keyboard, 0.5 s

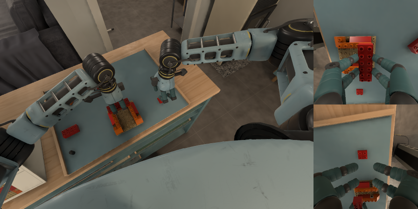R 21 530 320, -10 99 -4, 41 0 -91, 27, tips 19 -21 109, 19 22 109, -19 21 109, -19 -21 109. L -164 530 268, 0 100 -1, -46 1 89, 25, tips 18 20 130, 19 -21 130, -19 -21 131, -19 20 130. Base. Head -19 63. Camera 1446, 0 89 45, 100 0 0

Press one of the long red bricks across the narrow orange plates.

R> x1 L> d1 f5 w1 k1 x15
